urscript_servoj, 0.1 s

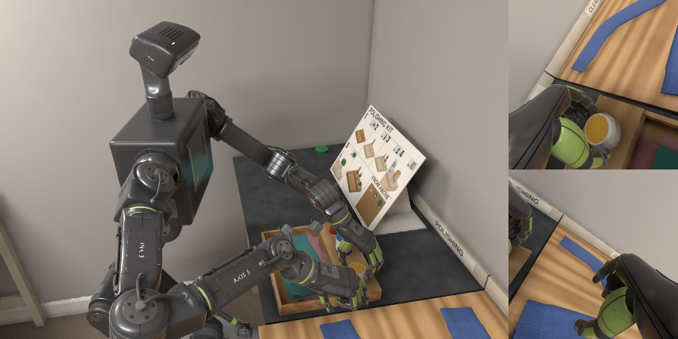R joints 53 75 -68 127 29 -53 63, 474 -284 144, 26 1 -97, 96 9 26, 41, tips 15 8 124, 15 85 125, 7 44 74, -10 40 66, -21 39 59. L joints 50 3 -62 84 22 -77 42, 517 -91 67, 0 -1 -100, -93 38 0, 56, tips 15 -11 124, 22 -82 126, 4 -82 125, -13 -79 122, -28 -81 109. Torso joints 438. Base. Camera 396 -945 880, -14 85 -51, 99 12 -7
servoj([0.9192, 1.3129, -1.1826, 2.2121, 0.5045, -0.9172, 1.1059]) # right
rq_move(146) # right
set_thumb([0.015, 0.008, 0.124]) # right
set_index([0.015, 0.085, 0.125]) # right
set_middle([0.007, 0.044, 0.074]) # right
set_ring([-0.010, 0.040, 0.066]) # right
set_little([-0.021, 0.039, 0.059]) # right
servoj([0.8750, 0.0552, -1.0853, 1.4745, 0.3755, -1.3470, 0.7393]) # left
rq_move(107) # left
set_thumb([0.015, -0.011, 0.124]) # left
set_index([0.022, -0.082, 0.126]) # left
set_middle([0.004, -0.082, 0.125]) # left
set_ring([-0.013, -0.079, 0.122]) # left
set_little([-0.028, -0.081, 0.109]) # left
set_torso([0.438])
set_base([0.000, 0.000, 0.0000])

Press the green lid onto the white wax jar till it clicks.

rq_move(145) # right
set_thumb([0.014, 0.008, 0.124]) # right
set_middle([0.007, 0.044, 0.073]) # right
rq_move(122) # left
set_thumb([0.015, -0.014, 0.124]) # left
set_index([0.021, -0.080, 0.125]) # left
set_middle([0.004, -0.080, 0.125]) # left
set_little([-0.028, -0.082, 0.109]) # left
